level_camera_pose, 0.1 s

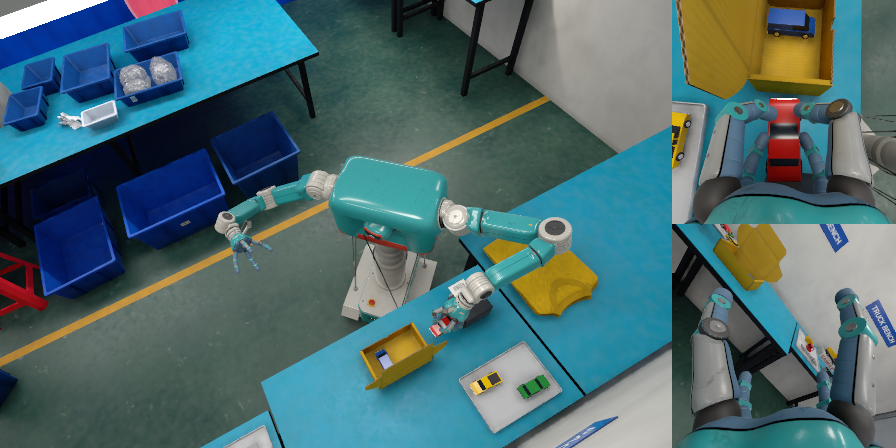R -467 1318 694, 63 7 -78, -77 -9 -63, 126, tips 0 -73 123, 72 0 123, 0 72 123, -72 0 123. L 202 1402 442, -53 78 -32, -84 -44 31, 42, tips 0 23 120, 18 0 118, 0 -33 122, -33 0 123. Base. Camera 1522, -10 84 53, 99 12 0
R383829424563507422423491437126t500500500i500500500m500500500r500500500 L550850361447578468416456531042t500500500i500500500m500500500r500500500 B500500500

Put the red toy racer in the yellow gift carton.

L543850359455578458411456514028t500499500i499500500m500517495r517500495
